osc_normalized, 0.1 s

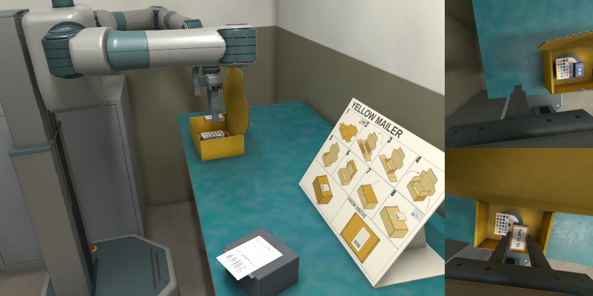R 489 -19 123, -1 -1 -100, 1 -100 1, 42. L 477 231 143, 0 0 -100, 1 -100 0, 0. Base. Camera 232 -1268 612, 20 88 -44, 97 -24 -5

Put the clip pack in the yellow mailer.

[0.002, 0.095, -0.087, 0.000, 0.000, 0.000, 0.50, 0.000, 0.000, 0.000, 0.000, 0.000, 0.000, 1.00, 0.000, 0.000, 0.000]
